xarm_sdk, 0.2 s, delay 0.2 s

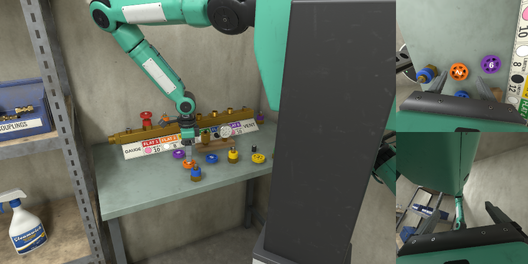R 158 25 331, -13 79 60, 90 -16 41, 110. L 196 479 57, 0 0 -100, 81 59 0, 70. Base. Camera -581 -16 609, 77 45 -45, 49 -87 -2
right.set_servo_cartesian([157.7, 25.0, 331.4, 34.4, -43.6, -125.6])
right.set_gripper_position(850)
left.set_servo_cartesian([196.2, 479.2, 56.6, 179.9, -0.1, 126.0])
left.set_gripper_position(538)
base.move(0.0, 0.0, 0.0)

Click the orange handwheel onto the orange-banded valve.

right.set_servo_cartesian([157.5, 24.8, 331.4, 34.5, -43.7, -125.6])
left.set_servo_cartesian([191.3, 472.2, 44.0, 180.0, 0.0, 128.5])
base.move(0.1, -0.1, 0.0)
